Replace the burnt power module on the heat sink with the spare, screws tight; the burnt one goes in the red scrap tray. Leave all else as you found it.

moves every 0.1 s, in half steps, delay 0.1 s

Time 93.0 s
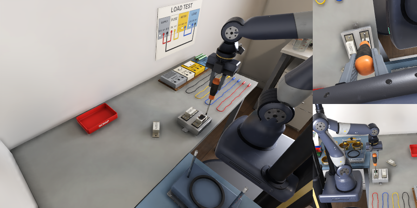C541 R567608402500600499572500431029e637520366

R499510502500456500500
R500504500500410500500
R502502501500390500500
R502502501500384500500
R500502500500384500500
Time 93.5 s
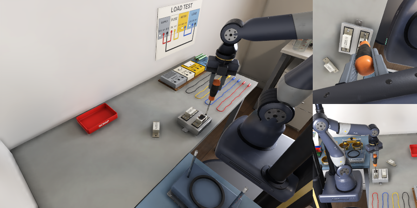C541 R567609402500600500600500498029e637520366

R500502500500382500500
R500502500500382500500
R500502500500384500500
R500502500500384500500
R502502501500384500500
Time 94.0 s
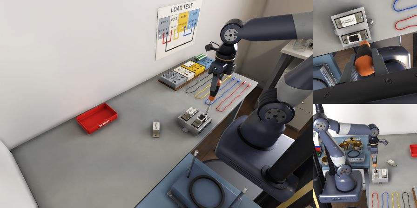C541 R567609402501600500549499587029e637520367

R502502501500386500500
R500502500500384500500
R500502500500384500500
R500502500500382500500
R500502500500382500500
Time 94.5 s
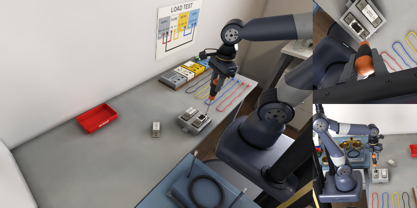C541 R567609402500600501447499585029e638520366

R500502500500384500500
R500502500500382500500
R500502500500384500500
R500502500500382500500
R500502500500384500500
